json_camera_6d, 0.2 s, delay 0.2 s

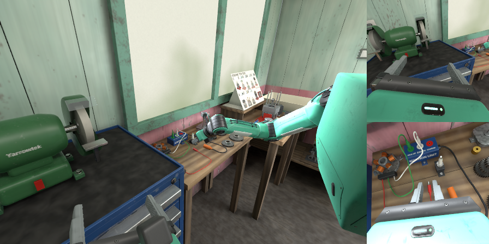R 72 106 938, -44 46 77, 77 -26 59, 26. L -113 151 292, -54 -28 80, 80 13 58, 110. Base. Camera 539, 1 -92 -40
{"right": {"position": [0.072, 0.106, 0.938], "rotation": [-0.468, -0.851, 0.239, 0.766, -0.256, 0.590], "gripper": 0.026}, "left": {"position": [-0.113, 0.151, 0.292], "rotation": [0.260, -0.953, -0.154, 0.803, 0.125, 0.582], "gripper": 0.110}, "base": [0.000, 0.000, 0.000]}

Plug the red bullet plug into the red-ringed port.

{"right": {"position": [0.072, 0.117, 0.942], "rotation": [-0.486, -0.829, 0.277, 0.771, -0.257, 0.583], "gripper": 0.026}, "left": {"position": [-0.113, 0.151, 0.292], "rotation": [0.261, -0.953, -0.155, 0.803, 0.126, 0.583], "gripper": 0.110}, "base": [0.000, 0.000, 0.000]}
